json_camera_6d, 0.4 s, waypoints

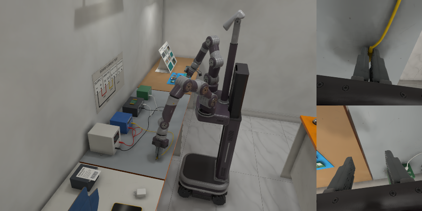R 257 -234 2226, -43 72 54, -25 48 -84, 60. L 0 324 1529, -14 95 27, 89 24 -39, 9. Base. Camera 1869, 2 -86 -50
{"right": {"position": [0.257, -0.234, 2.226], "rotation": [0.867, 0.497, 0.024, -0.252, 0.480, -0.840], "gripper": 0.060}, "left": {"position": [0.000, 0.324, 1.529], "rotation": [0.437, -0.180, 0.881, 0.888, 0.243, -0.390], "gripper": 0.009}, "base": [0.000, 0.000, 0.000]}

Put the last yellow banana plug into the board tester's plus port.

{"right": {"position": [0.257, -0.234, 2.226], "rotation": [0.867, 0.498, 0.023, -0.252, 0.478, -0.842], "gripper": 0.060}, "left": {"position": [-0.010, 0.255, 1.547], "rotation": [0.560, -0.144, 0.816, 0.810, 0.304, -0.502], "gripper": 0.000}, "base": [0.000, 0.000, 0.000]}
